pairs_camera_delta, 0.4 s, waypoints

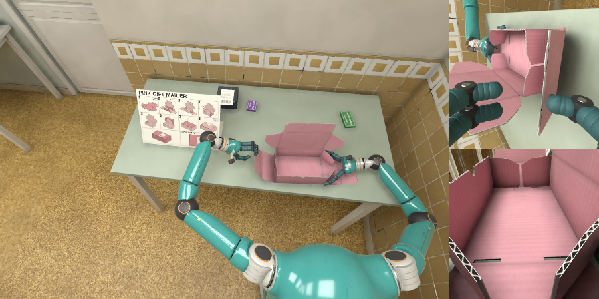R 488 88 1261, -94 13 32, 5 -87 49, 126, tips 0 -87 138, 12 83 141, -12 80 143. L 133 25 1170, 87 29 40, -49 41 77, 41, tips 0 30 130, 12 -28 131, -12 -28 131. Base. Camera 1174, -3 -51 -86

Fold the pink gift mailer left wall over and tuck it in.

R: position x=+0 y=+2 z=+2 rotation rx=-0.2 ry=+0.0 rz=-0.1 thumb thumb_x=+0 thumb_y=+9 thumb_z=+4 index index_x=+0 index_y=-1 index_z=+1 middle middle_x=+0 middle_y=-14 middle_z=+5 | L: position x=-9 y=+37 z=+64 rotation rx=-0.2 ry=+1.8 rz=-1.1 grip=-1 thumb thumb_x=+0 thumb_y=-1 thumb_z=-1 index index_x=+0 index_y=+0 index_z=+0 middle middle_x=+0 middle_y=+0 middle_z=+0
